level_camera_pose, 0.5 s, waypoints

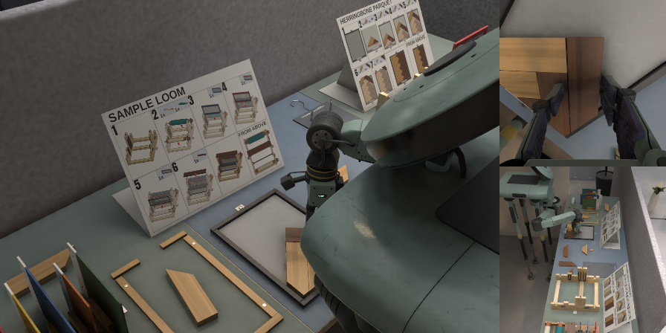R 152 817 815, 0 99 -13, 4 13 99, 53. Base. Camera 1677, 0 62 79, 100 0 0
R538704454500599487504513599053 B500500500

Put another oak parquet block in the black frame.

R534659454500599487502513599053
